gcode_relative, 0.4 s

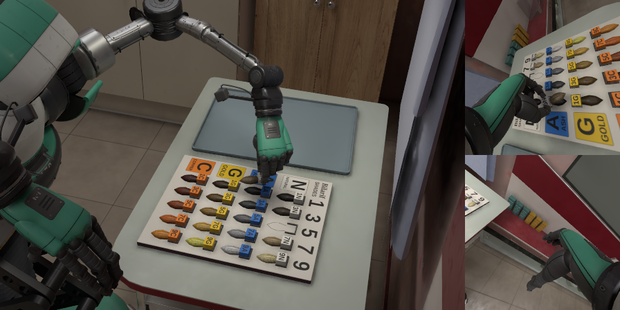R 420 -350 328, 0 0 -100, 100 0 0, 96, tips 15 -12 123, 21 106 124, 4 106 125, -13 107 122, -28 104 102. L 565 218 62, -4 6 -100, -44 90 7, 8, tips 16 -31 124, 17 -64 125, 7 -45 63, -10 -42 56, -22 -42 51. Base. Camera 752 -830 950, -19 76 -62, 97 26 2

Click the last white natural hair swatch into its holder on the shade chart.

T2 G91 G1 X61.5 Y-77.8 Z-10.1 A1.8 B0.9 C-19.7 S0.0
